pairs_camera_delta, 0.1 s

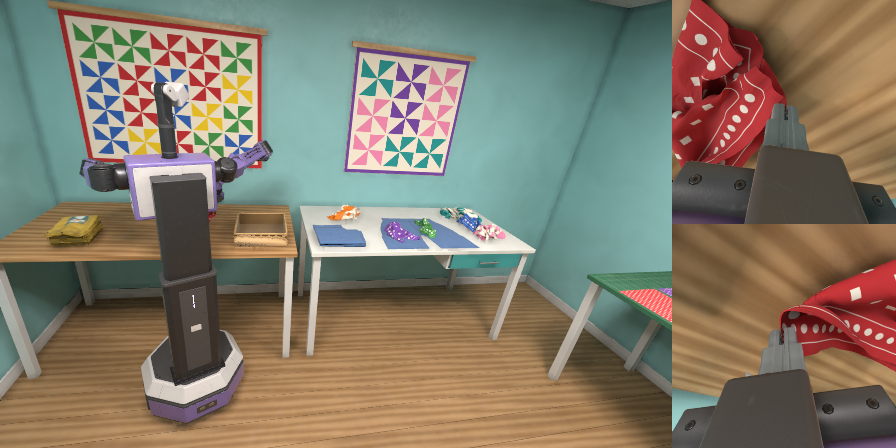R -753 -88 1992, -29 82 49, -55 28 -79, 3. L -1021 -57 1925, 1 90 44, -72 -30 63, 1. Base. Camera 881, 9 -91 -39

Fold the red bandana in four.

R: position x=+2 y=-20 z=-4 rotation rx=+1.2 ry=-10.4 rz=-3.4 grip=+3 | L: position x=+0 y=-36 z=-22 rotation rx=+1.7 ry=+5.4 rz=+0.6 grip=-1 | base forward=+0 left=+0 turn_left=+0.0
